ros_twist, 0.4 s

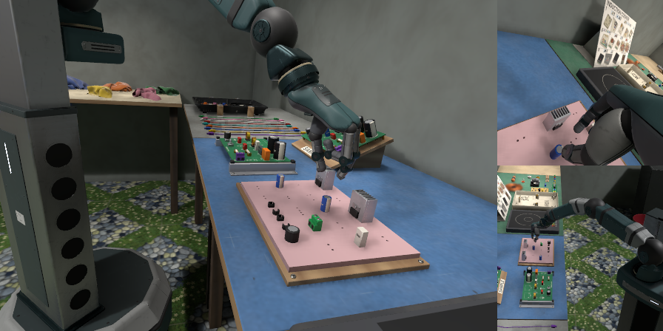R 14 -770 896, 15 -6 -99, -29 -96 1, 11, tips 15 28 124, 15 65 126, 7 43 74. Base. Camera -445 -873 1044, 82 47 -33, 52 -85 8

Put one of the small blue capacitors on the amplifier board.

twist: {linear: {x: 0.002, y: -0.001, z: -0.014}, angular: {x: 0.00, y: 0.00, z: 0.00}}
gripper: {position: 0.012}
thumb: {thumb_x: 0.000, thumb_y: 0.000, thumb_z: 0.000}
index: {index_x: 0.000, index_y: 0.000, index_z: 0.000}
middle: {middle_x: 0.000, middle_y: 0.000, middle_z: 0.000}
cmd_vel: {linear: {x: 0.000, y: 0.000}, angular: {z: 0.000}}
